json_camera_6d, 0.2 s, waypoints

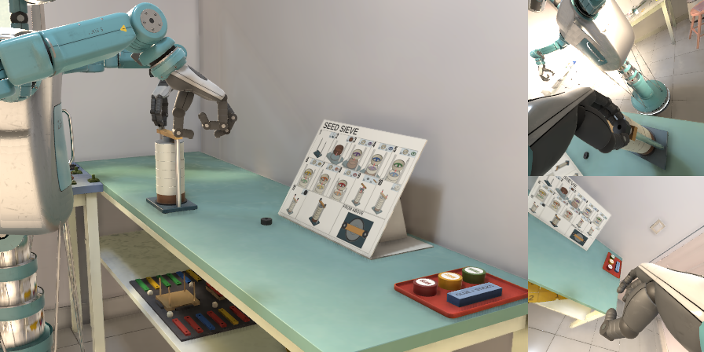R -107 -63 1110, 0 98 22, 97 -5 24, 21, tips 16 21 106, 17 72 107, 6 44 74. L -326 -176 1973, 0 98 22, 21 -21 95, 25, tips 15 -26 124, 24 -66 125, 6 -66 125. Base. Camera 1273, 0 -98 -21
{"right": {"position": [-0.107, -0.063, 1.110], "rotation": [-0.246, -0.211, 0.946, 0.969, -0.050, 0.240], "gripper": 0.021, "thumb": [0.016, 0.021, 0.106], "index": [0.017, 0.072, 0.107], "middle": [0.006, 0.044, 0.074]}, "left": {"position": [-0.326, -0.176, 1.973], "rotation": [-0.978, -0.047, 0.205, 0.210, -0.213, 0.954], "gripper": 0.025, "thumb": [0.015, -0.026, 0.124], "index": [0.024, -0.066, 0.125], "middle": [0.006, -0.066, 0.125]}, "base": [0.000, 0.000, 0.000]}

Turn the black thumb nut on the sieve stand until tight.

{"right": {"position": [-0.108, -0.064, 1.110], "rotation": [-0.245, -0.211, 0.946, 0.969, -0.050, 0.240], "gripper": 0.022, "thumb": [0.016, 0.021, 0.107], "index": [0.016, 0.072, 0.107], "middle": [0.006, 0.044, 0.074]}, "left": {"position": [-0.327, -0.177, 1.974], "rotation": [-0.978, -0.047, 0.204, 0.209, -0.212, 0.955], "gripper": 0.010, "thumb": [0.016, -0.039, 0.121], "index": [0.023, -0.060, 0.123], "middle": [0.006, -0.060, 0.123]}, "base": [0.000, 0.000, 0.000]}
